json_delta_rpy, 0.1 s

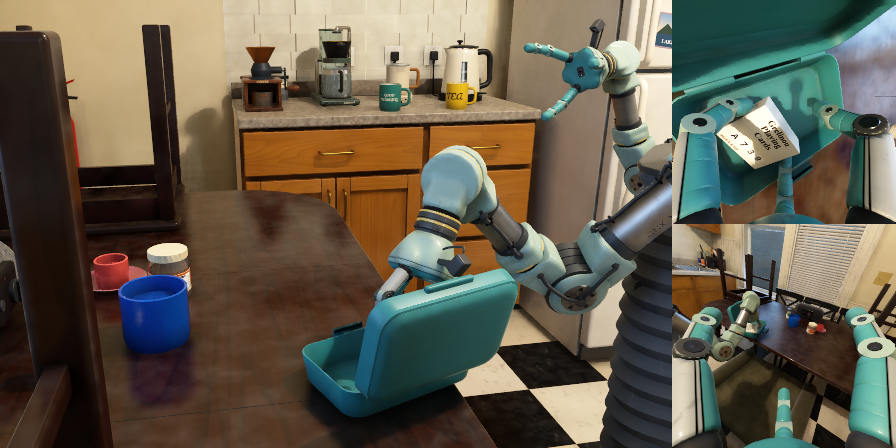R 417 -95 360, 28 96 -7, 90 -29 -34, 142, tips 0 -82 147, 71 41 147, -71 41 147. L 418 537 56, 7 51 -86, 14 85 51, 77, tips 0 44 147, 42 -22 147, -42 -22 147. Camera 55 1215 464, 54 -79 -30, -83 -56 0

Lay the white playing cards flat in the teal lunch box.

{"left": {"position": {"x": 0.6, "y": 2.2, "z": -5.3}, "grip": 0.43, "index": {"index_x": -0.2, "index_y": -0.3, "index_z": -1.0}, "middle": {"middle_x": 0.1, "middle_y": 0.0, "middle_z": -1.0}}}
